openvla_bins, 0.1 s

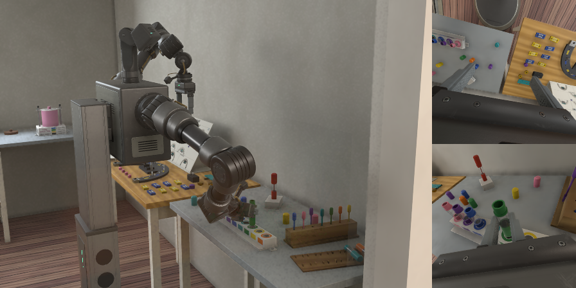R 130 245 1826, 52 21 83, 83 11 -54, 22. L -133 -148 2148, 2 98 21, -45 -18 88, 110. Base. Camera 734, -2 -98 -21

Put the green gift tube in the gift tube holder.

128 131 129 128 128 128 46 128 128 128 128 128 128 255 128 128 128
